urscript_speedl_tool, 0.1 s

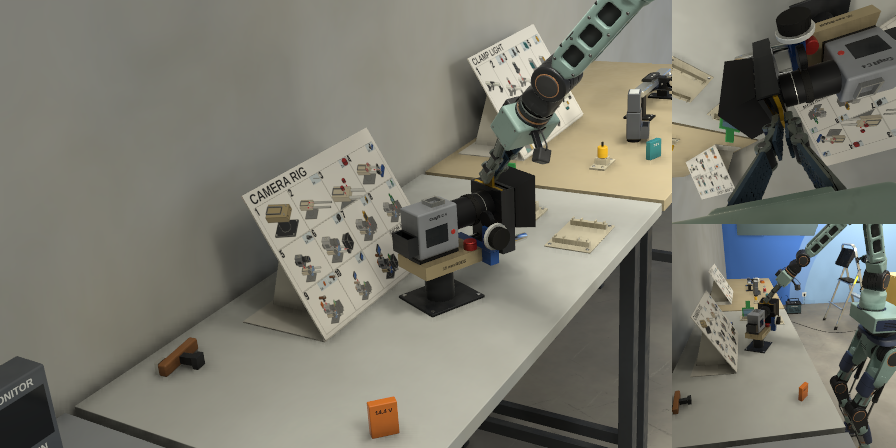R 231 644 1779, -34 76 55, -86 -2 -51, 5. Base. Camera 870, -4 38 93, 100 10 0

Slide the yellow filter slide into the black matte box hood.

speedl(in_tool([0.004, 0.006, -0.001, 0.00, 0.00, 0.00]), a=5)
rq_move(224)
set_base([0.000, 0.000, 0.00])
